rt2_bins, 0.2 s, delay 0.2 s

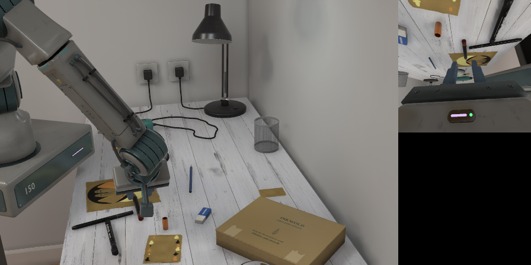R 409 3 82, -38 55 -74, -82 -57 -1, 31. Camera 884 -868 634, -32 86 -39, 94 33 -5

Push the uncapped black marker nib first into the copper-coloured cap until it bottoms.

0 127 129 126 128 128 128 183
